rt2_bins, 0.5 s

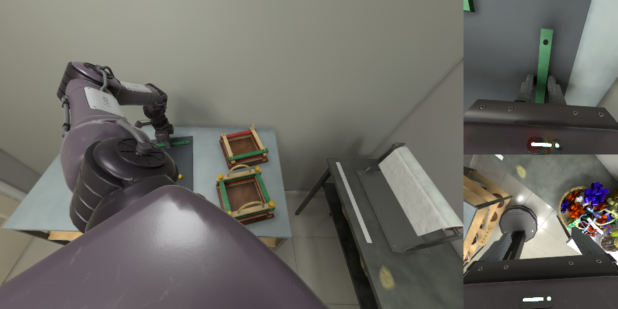R 380 -341 415, 0 0 -100, 0 -100 0, 110. L 245 714 19, 0 0 -100, 52 85 0, 26. Base. Head 50 52. Camera 102 60 696, 39 47 -79, 77 -64 0

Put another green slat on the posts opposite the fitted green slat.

0 128 128 128 128 128 128 0 128 128 136 128 128 128 255 128 128 128 128 128
